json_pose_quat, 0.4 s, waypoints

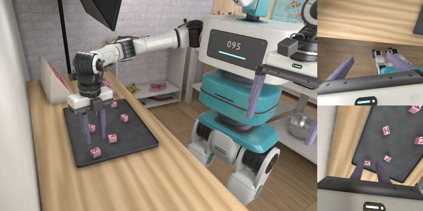R 554 -205 68, -1 0 -100, -100 -2 1, 42. L 290 241 255, 0 0 -100, 4 -100 0, 128. Base. Camera 810 375 530, -60 -64 -48, -75 66 6
{"right": {"position": [0.554, -0.205, 0.068], "rotation": [0.005, 0.712, -0.702, -0.002], "gripper": 0.042}, "left": {"position": [0.290, 0.241, 0.255], "rotation": [0.001, -1.000, -0.018, -0.001], "gripper": 0.128}, "base": [0.000, 0.000, 0.000]}

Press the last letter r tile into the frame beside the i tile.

{"right": {"position": [0.565, -0.189, 0.053], "rotation": [-0.001, 0.717, -0.697, -0.002]}}
